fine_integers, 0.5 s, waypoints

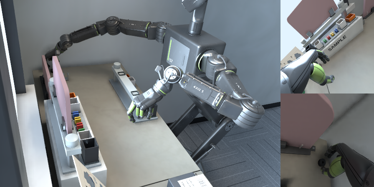R 583 -623 38, -8 -12 -99, 81 -59 0, 38, tips 15 20 124, 24 74 125, 6 74 125, -10 40 66, -21 39 59. L 430 244 213, 0 1 -100, -98 18 0, 51, tips 15 -14 124, 24 -80 125, 6 -80 125, -10 -41 66, -21 -39 60. Base. Camera 913 983 879, -45 -72 -53, -87 48 10
58286,-62252,3844,27328,13973,-1917,3850,1533,2026,12396,2379,7360,12507,612,7392,12548,-1008,4030,6600,-2134,3916,5944,42997,24427,21305,-20037,24062,74,5078,1507,-1392,12447,2386,-7986,12510,619,-7954,12544,-975,-4055,6551,-2142,-3911,5959,0,0,0

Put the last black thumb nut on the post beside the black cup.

58388,-61893,3738,27327,13977,-1906,3865,1546,2003,12399,2380,7304,12461,610,7345,12473,-1013,4028,6575,-2103,3919,5954,43031,24419,21278,-20044,24073,83,5134,1490,-1325,12424,2399,-8002,12524,622,-7959,12540,-978,-4052,6524,-2104,-3920,5913,-15,7,-1
